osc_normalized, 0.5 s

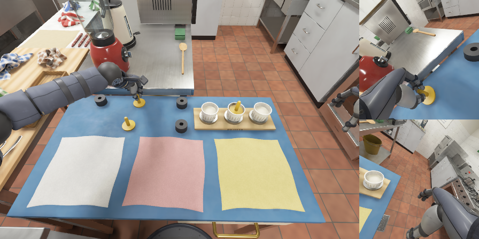R 460 -501 1032, 0 0 -100, 96 -26 0, 86, tips 15 -4 125, 24 97 126, 6 97 125, -10 40 66, -21 39 60. L 670 185 910, 0 0 -100, -98 18 0, 6, tips 15 -35 125, 24 -56 125, 6 -57 125, -10 -40 59, -21 -40 54. Base. Head 0 52. Camera 125 0 1438, 62 0 -79, 0 -100 0

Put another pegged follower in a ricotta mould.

[0.000, 0.000, 0.000, 0.000, 0.000, 0.000, -0.78, 0.000, 0.000, 0.000, 0.000, 0.000, 0.000, 0.000, 0.000, 0.000, 0.000, 0.000, 0.000, 0.000, 0.000, 0.000, -0.010, -0.027, 0.289, 0.000, 0.000, 0.000, 1.00, 0.000, 0.000, 0.000, 0.000, 0.000, 0.000, 0.000, 0.000, 0.000, 0.000, 0.000, 0.000, -0.002, -0.006, -0.011, 0.000, 0.000, 0.000, 0.000, 0.000]
